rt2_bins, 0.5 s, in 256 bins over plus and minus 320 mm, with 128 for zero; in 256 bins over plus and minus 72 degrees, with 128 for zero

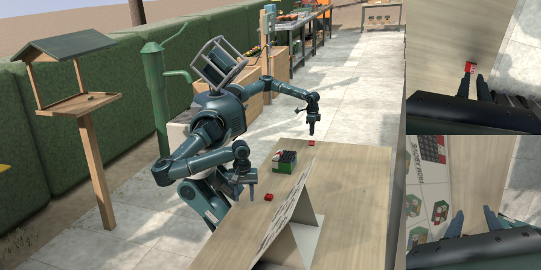R 235 -425 136, 1 0 -100, -99 -14 -1, 46. L 456 404 74, -1 0 -100, 14 99 0, 16. Base. Camera 527 -1619 917, -32 87 -38, 95 30 -10

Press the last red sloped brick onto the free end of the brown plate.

0 128 128 128 128 128 128 149 128 128 116 128 128 127 219 128 128 128
